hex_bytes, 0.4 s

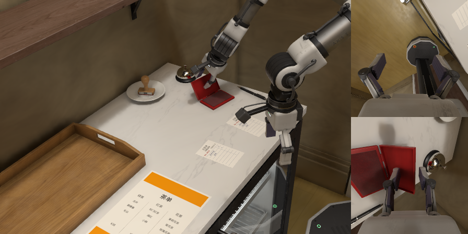R 53 826 1378, -34 84 41, -55 -54 65, 41. L 207 700 818, 0 100 0, -14 0 99, 96. Camera 886, -4 58 81, 100 6 0

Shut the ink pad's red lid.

8027CD885BB680380F93D802805800800800800000
